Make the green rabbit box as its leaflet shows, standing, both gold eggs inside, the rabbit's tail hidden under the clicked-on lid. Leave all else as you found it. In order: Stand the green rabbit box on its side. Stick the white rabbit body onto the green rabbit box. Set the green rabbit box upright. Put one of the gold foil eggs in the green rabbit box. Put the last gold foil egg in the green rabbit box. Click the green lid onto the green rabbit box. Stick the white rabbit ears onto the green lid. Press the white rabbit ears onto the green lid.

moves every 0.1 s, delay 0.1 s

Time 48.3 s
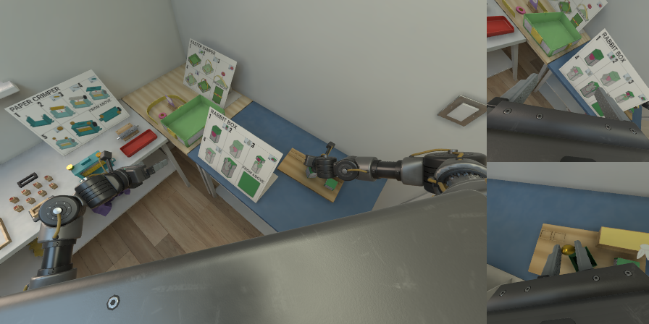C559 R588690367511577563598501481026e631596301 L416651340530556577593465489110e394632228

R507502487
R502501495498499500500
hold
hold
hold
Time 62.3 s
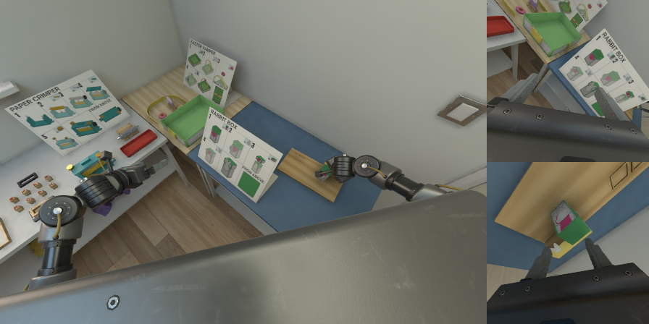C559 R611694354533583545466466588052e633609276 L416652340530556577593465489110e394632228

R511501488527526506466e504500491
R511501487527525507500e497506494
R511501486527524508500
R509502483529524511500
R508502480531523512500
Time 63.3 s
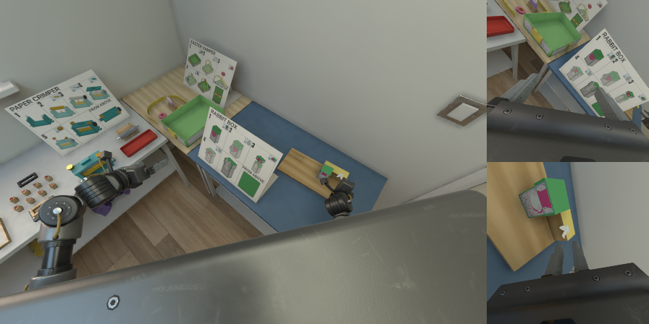C559 R618695342551552568531415542018e624621265 L416651340530556577593465489110e394632228

hold
R500499500
hold
hold
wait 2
R499504503503501498500
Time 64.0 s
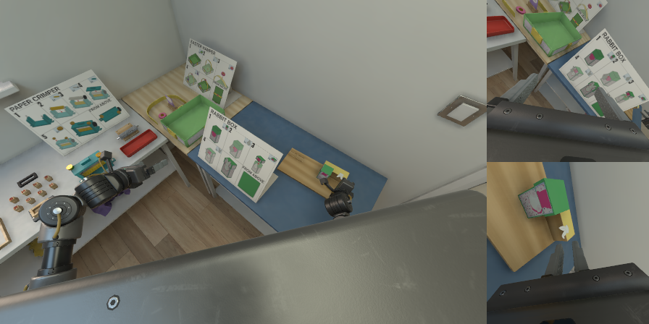C559 R618694342551552568531414542018e624621265 L416652340530556577593465489110e394632228

R499507506507501495500
R498512510511500492500e462527497
R498514511513500490500e452530496
R499513510511500491500e456525499
R502508510507500495500e470515502
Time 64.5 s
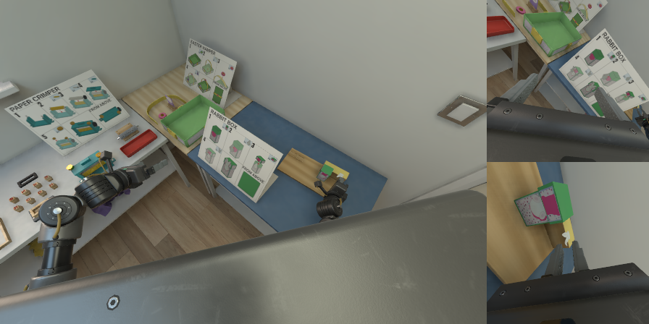C559 R618700346557532575519405526018e607633265 L416652340530556577593465489110e394632228

R505506510503500498500e484507503
R507505508e492503502
R506503507e496502501
R504502505e497502501
R502501503
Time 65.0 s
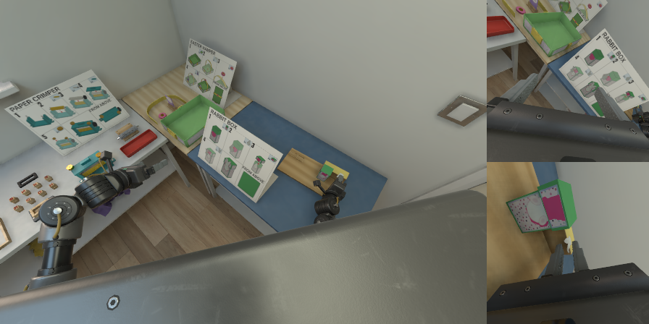C559 R620702351558529576518404523018e601635266 L416652340530556577593465489110e394632228

hold
hold
R500500500500500500482
hold
hold
hold
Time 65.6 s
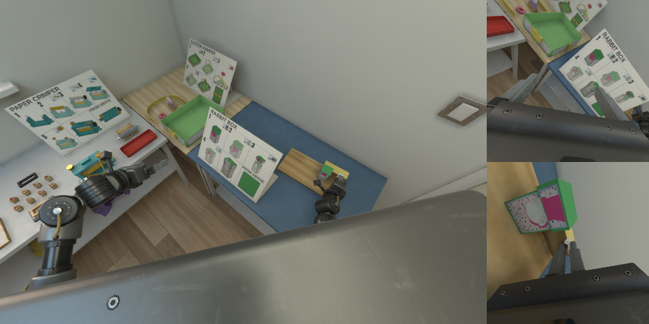C559 R621703351558529576518404523001e601635266 L416652340530556577593465489110e394632228

hold
R500501499
hold
hold
R499499499
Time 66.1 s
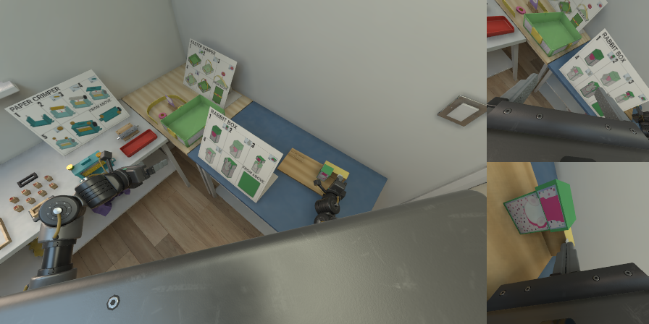C559 R621702351558528576517404522000e601635266 L416652340530556577593465489110e394632228

R498495497
R496491495499500500500
R496487494497499498500
R495485494491496494500
R495485496483492490500
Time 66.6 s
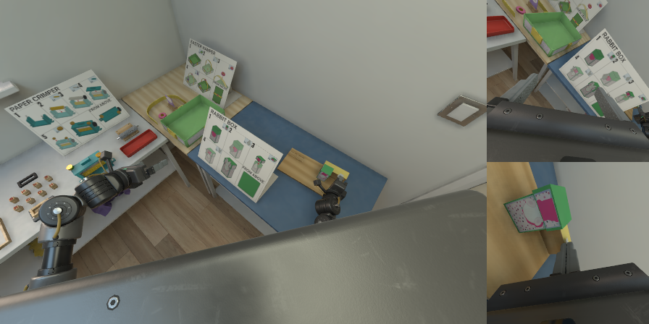C559 R619698349558530576515405526000e607632263 L416652340530556577593465489110e394632228

R495488498475486484500
R494490500469481480500e539474510
R494492500466478479500e539470515
R494492501466476479500e537467517
R493493500467473479500e534465517
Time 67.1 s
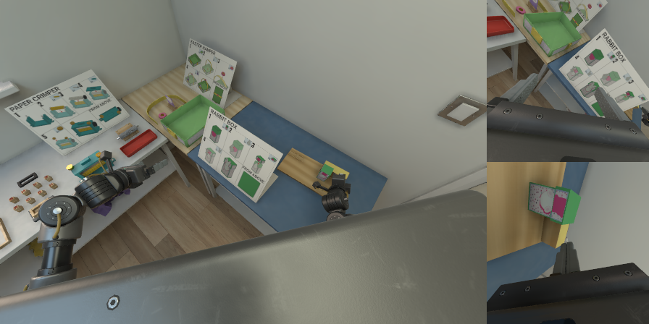C559 R616692348548551572474430567000e626619268 L416651340530556577593465489110e393632228

R492493500468472480500e532463517
R491494500469470481500
R491494500470469483500
R490495500471467484500
R490495500473467486500
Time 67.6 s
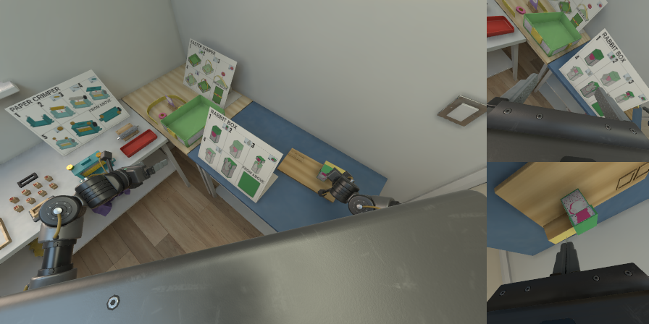C559 R612689348535572559422487562000e639602275 L416652340530556577593465489110e394632228

R490496500474465487500e508481515
R490497500474464489500e502486520
R489498500474463490500e497492523
R489499500475462491500e493495525
R488500500476461493500
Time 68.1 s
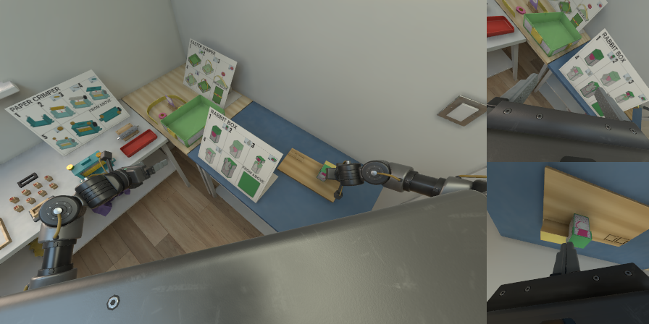C559 R606687348521589541403523500000e640596285 L416652340530556577593465489110e394632228

R487501501477460495500
R486503501479461497500
R486505502481463499500
R489508503485470500500
R493513503489479501500
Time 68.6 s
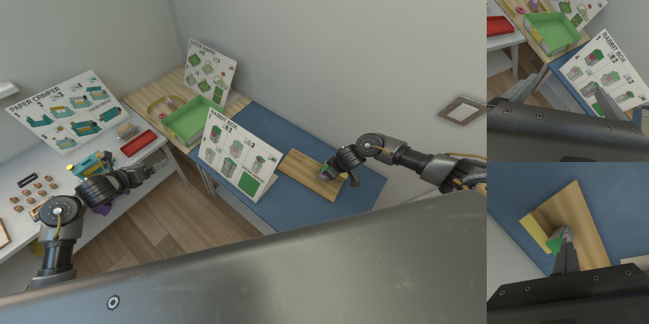C559 R599689349507598516430517431000e633596297 L416652340530556577593465489110e394632228

R497514502494488501500
R500511501
R500506500
hold
hold
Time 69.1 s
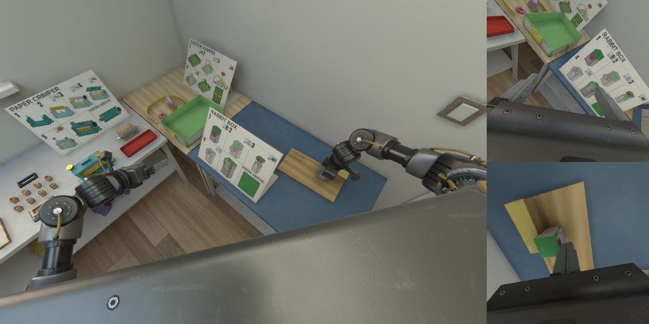C559 R598694349504599510441510420000e630598299 L416652340530556577593465489110e394632228

hold
hold
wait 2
R502501503
R504503505
R505503507499499500500
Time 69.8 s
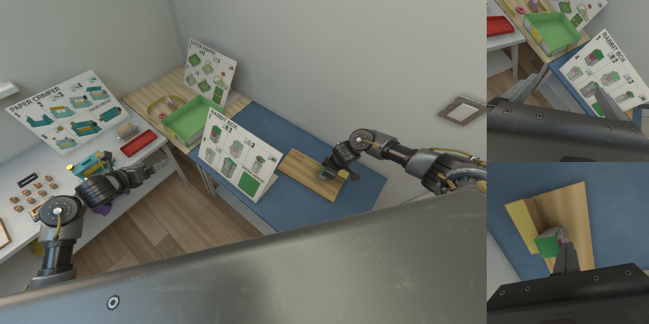C559 R599694350504599510441511420000e630598299 L416652340530556577593465489110e394632228

R505503507
R504502507
R503501505
R503500504
R503500504
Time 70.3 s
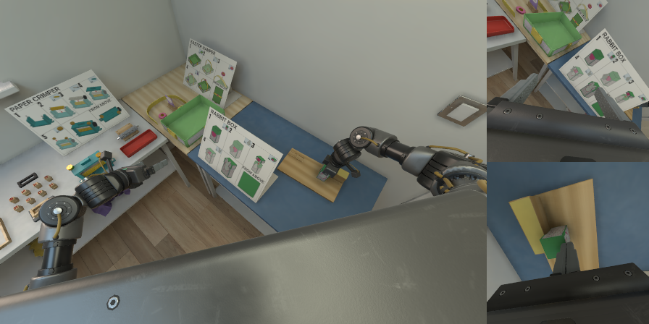C559 R601695353504600509441510420000e628599301 L416652340530556577593465489110e394632228

R503500504
R503500504
hold
hold
hold
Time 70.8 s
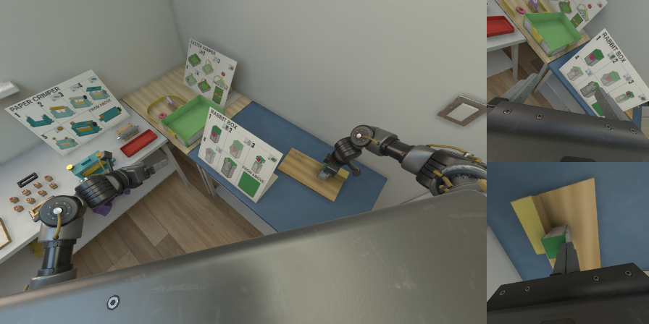C559 R602695354504600509441510420000e628598302 L416652340530556577593465489110e394632228

R500500500501500499540
R500500500501500499540
R500500500500500500540
R501500500500500500540
R500500500500500500540
R500500500500500500530
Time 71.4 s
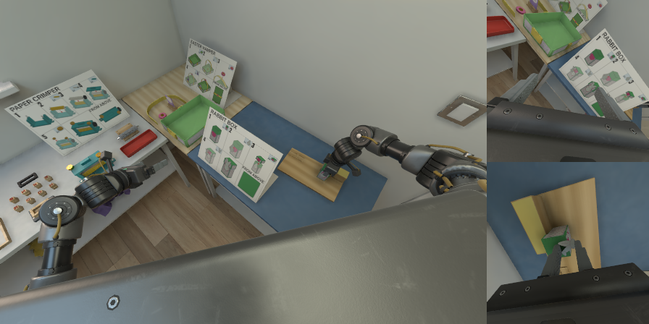C559 R602695355505599509441510420041e628598301 L416652340530556577593465489110e394632228

hold
hold
hold
R501500502499500501500
R503500505497500502500
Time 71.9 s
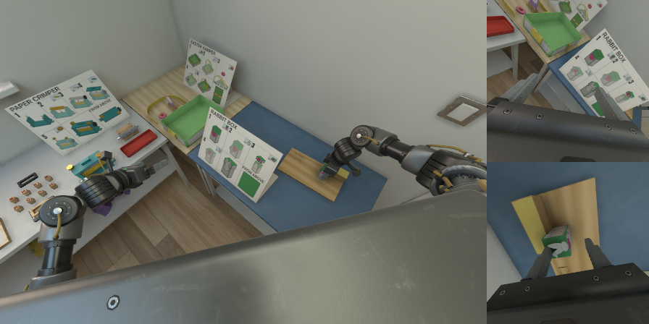C559 R602695355504599509441510420064e628598302 L416652340530556577593465489110e394632228

R505501508496500503500
R507501510495500503500
R506501509496500503500
R504500507497500503500
R503500503
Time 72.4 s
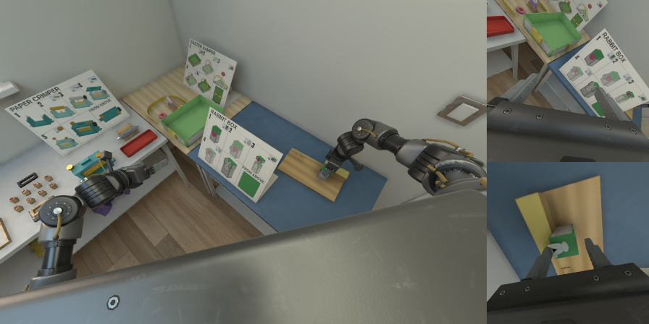C559 R605696359499600502441501419064e623598307 L416652340530556577593465489110e394632227

hold
hold
hold
hold
R500498500
R500496500
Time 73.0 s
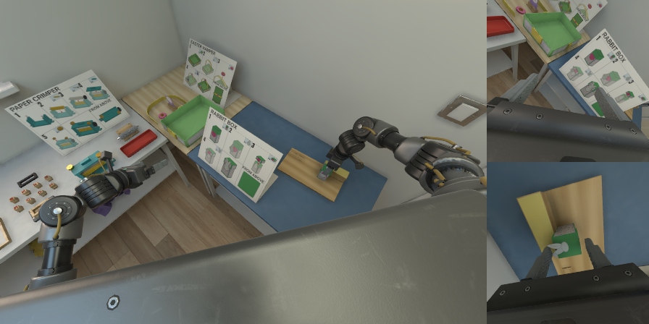C559 R605696359498600501441500419064e623598307 L416652340530556577593465489110e394632228

R500491500
R500488500
R500487500
R500487500
R500490500
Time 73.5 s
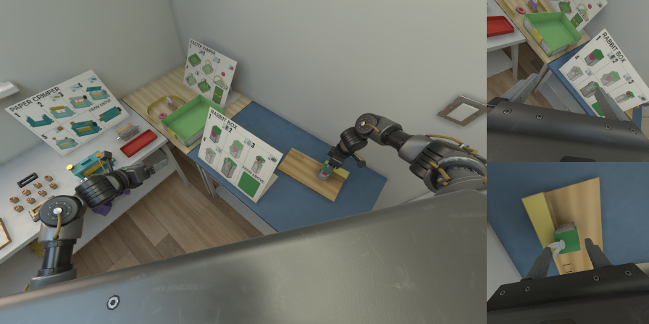C559 R605691359498600501441500419064e626595307 L416652340530556577593465489110e394632228

R500494500
R500497500
hold
hold
hold
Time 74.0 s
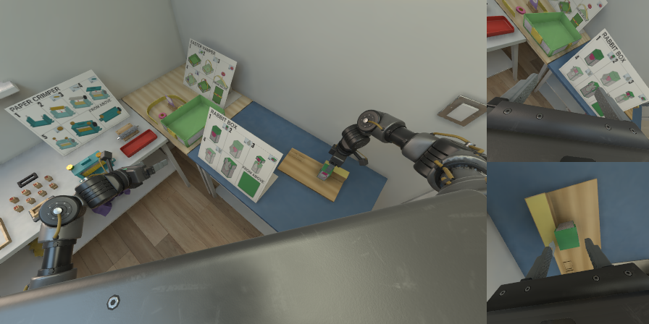C559 R605688360498600501441500419064e626595307 L416652340530556577593465489110e394632228

hold
hold
hold
R500499500
R500497500
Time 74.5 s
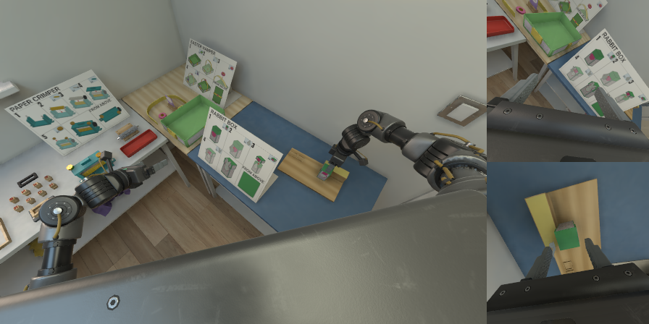C559 R605688360498600501441500419064e626595307 L416652340530556577593465489110e394632228

R500496500
R500497500
hold
hold
R500500500500500500460
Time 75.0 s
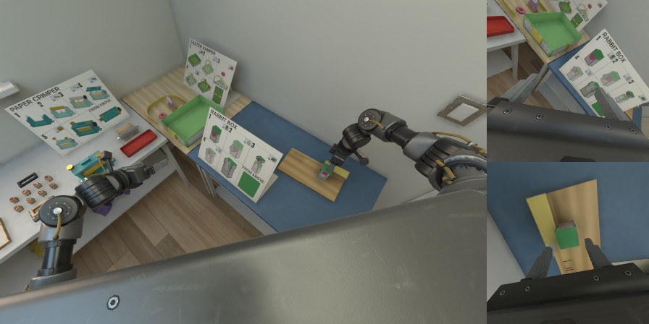C559 R605687360498600501441500419064e627594307 L416652340530556577593465489110e394632228

R500500500500500500460
R499499500500500500460
R499499499500500500460
R500500500500500500460
R501500500500500500467
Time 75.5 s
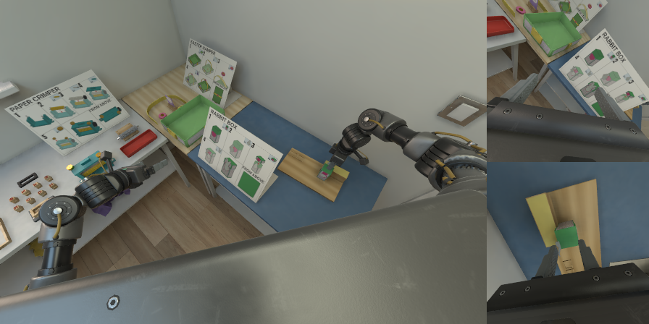C559 R605687359498600501441500419026e627594307 L416652340530556577593465489110e394632228

R500500500
hold
R499500498500500499500
R497499495500500498500
R494499490501500496500
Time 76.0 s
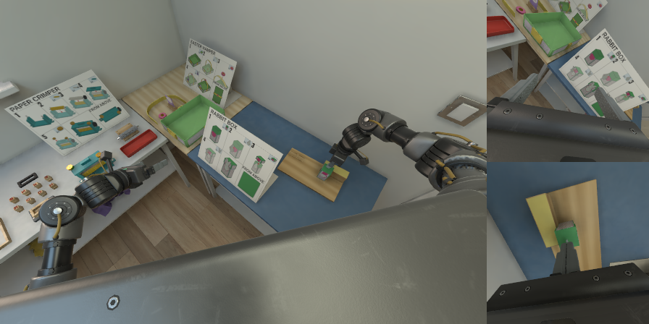C559 R605687359499600501441501419000e627594307 L416652340530556577593465489110e394632228

R490499485501500494500
R488501482501500493500
R489504483501500493500
R492509488501500495500
R495514493501500497500
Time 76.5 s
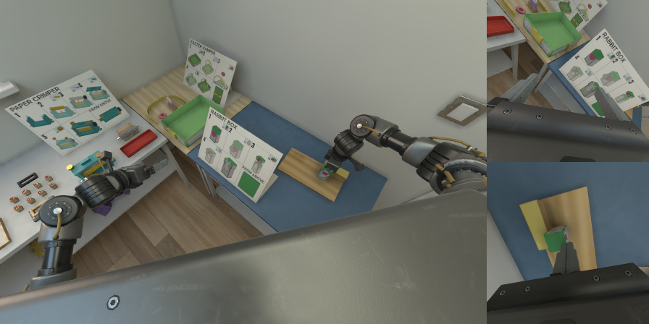C559 R600688352510599504441509419000e627597304 L416652340530556577593465489110e394632228

R498515497
R500511499
R500507499
hold
hold
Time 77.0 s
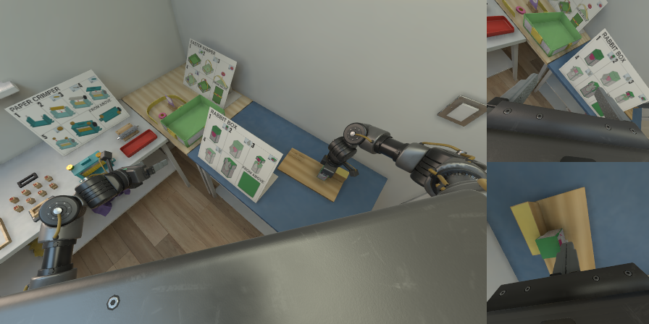C559 R599694350511599504442510419000e625599304 L416652340530556577593465489110e394632228

hold
hold
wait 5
R500493500
R499484500500500501500
R493471498500501504500e511484502
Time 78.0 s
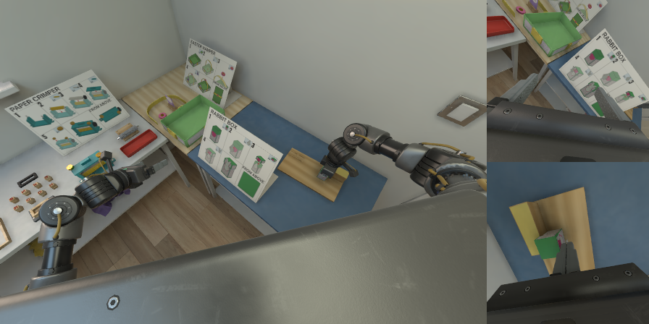C559 R599692350511599504442510419000e627598303 L416652340530556577593465489110e394632228

R486460496500502507500e517473504
R478451493501503512500e522461504
R473448490500504515500e523460500
R469446488499505518500e521465495
R468446488498505519500
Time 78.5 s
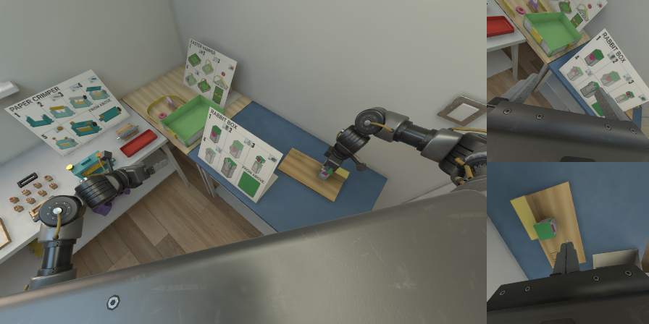C559 R589669347494600505437500422000e637581304 L416652340530556577593465489110e394632228

R468445489497505519500
R468445488496504519500
R467445488496504518500
R467444489495504518500
R468444489494504518500
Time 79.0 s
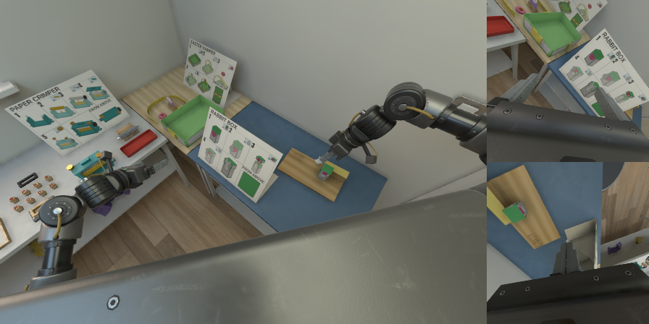C559 R573641341463593502434476429000e644571299 L416652340530556577593465489110e394632228

R468444488494503518500
R469445488493503518500
R471449489493502517500
R478461492494501513500
R485473495496501509500
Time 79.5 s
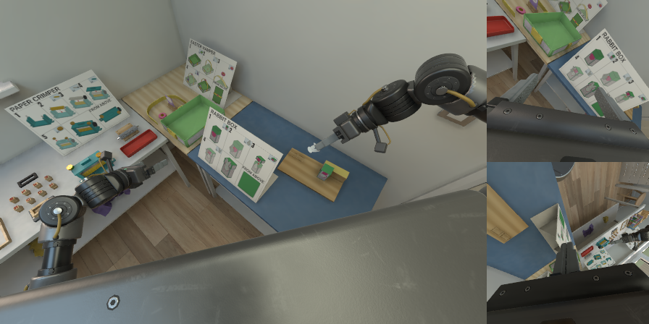C559 R558614335438578496441450436000e646564297 L416652340530556577593465489110e394632228

R492486498
R497495499499500502500
hold
hold
hold
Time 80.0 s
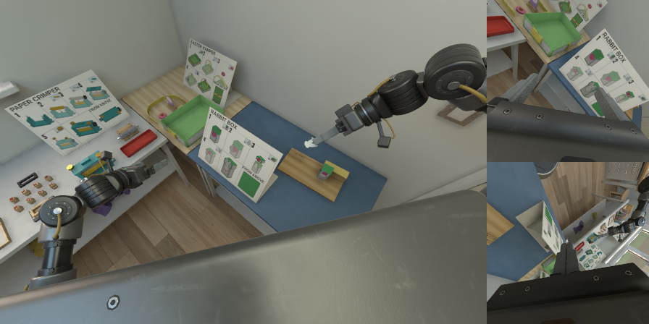C559 R555609334434575494444445438000e647564297 L416652340530556577593465489110e394632228

hold
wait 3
R504506502501500498500
R508514503502499495500
R514527506504499491500
R520537508505498487500
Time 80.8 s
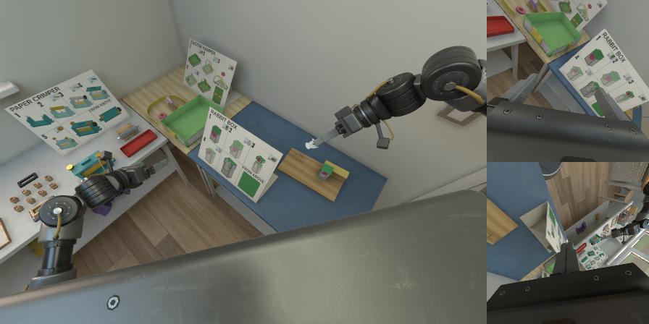C559 R558615335439579495441451436000e646565298 L416652340530556577593465489110e394632228

R525544509505497484500
R527545510505497483500e493505510
R527546510504497483500e493503511
R527545510504497482500e491503513
R527546509503496482500e489507514
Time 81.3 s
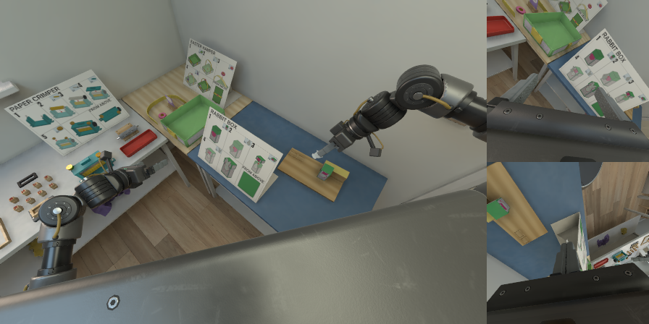C559 R572638340464593499434474429000e642568302 L416651340530556577593465489110e394632228

R527546509503496482500e487509515
R528546509502496482500e485509517
R528544510501496482500e484508518
R528545510500495482500e481514518
R527544509500495483500e479515518
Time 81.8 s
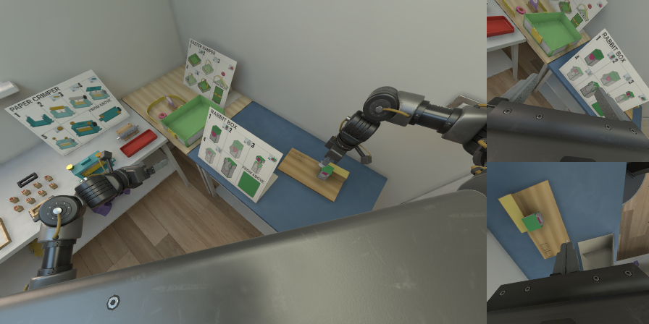C559 R586662345494600500436496423000e634573311 L416651340530556577593465489110e394632228

R526544508499496483500e476514520
R526543509499496483500e474515520
R521540508498497486500e475520515
R516537507498498490500
R510532505499499494500
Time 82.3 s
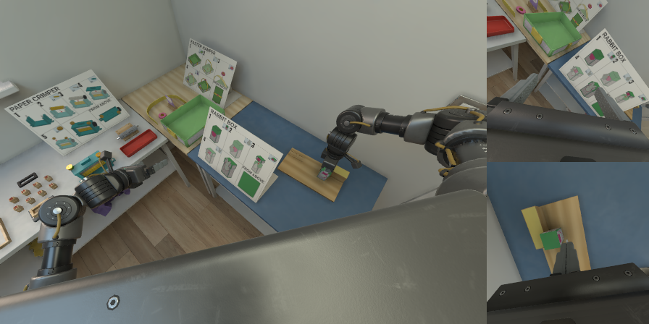C559 R598683349520598497442509419000e622582319 L416651340530556577593465489110e394632228

R505527503
R501520502
R501513501501500500500
R500506501
hold
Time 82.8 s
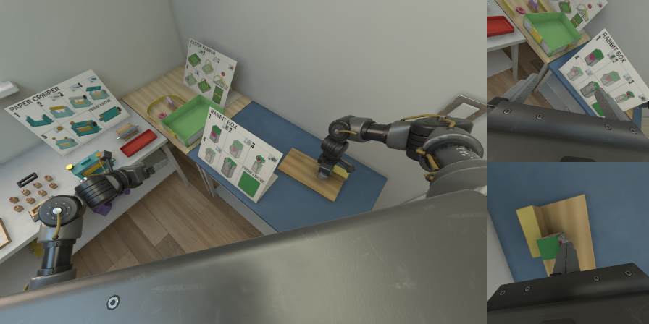C559 R599693350522598497442510419000e618588319 L416651340530556577593465489110e394632228

hold
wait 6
R501501502
R503503504
R504504506500501500500
R504504506
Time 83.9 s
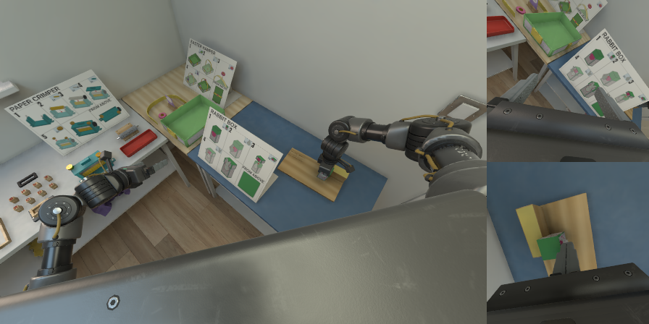C559 R600694352522598497442510419000e618588320 L416651340530556577593465489110e394632228

R504502506
R503501505
R503500504
R502500504
R503500504
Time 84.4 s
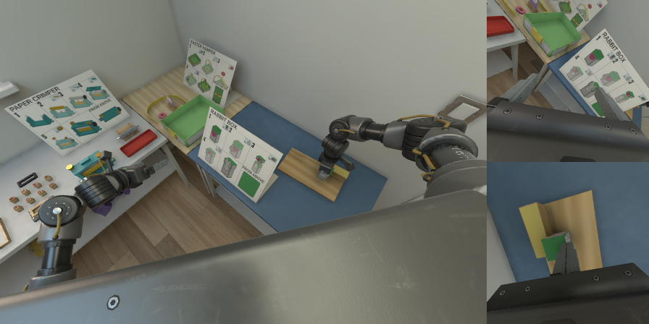C559 R602695354522598497442510419000e617588320 L416651340530556577593465489110e394632228

hold
R502500502
hold
R501500501501500500500
hold
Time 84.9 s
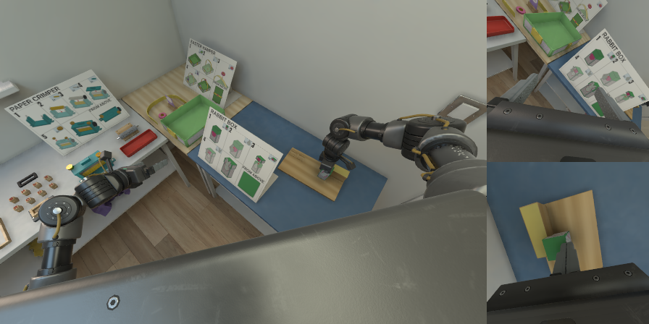C559 R602695355521598496442510419000e617588320 L416651340530556577593465489110e394632228

hold
hold
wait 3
R500500501500500500540
R500500501500500500540
R500500501500500500540
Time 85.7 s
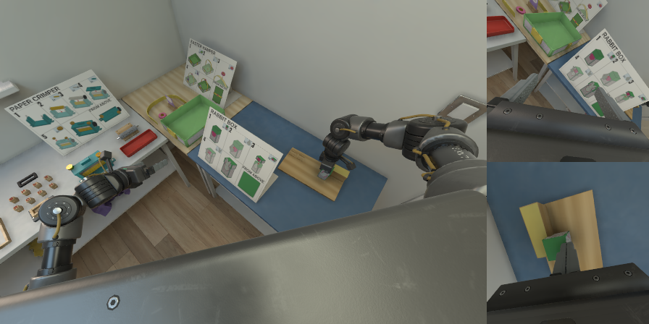C559 R602695355521598497442510419003e617588320 L416651340530556577593465489110e394632228

R500500500500500500540
R500500500500500500539
hold
hold
hold
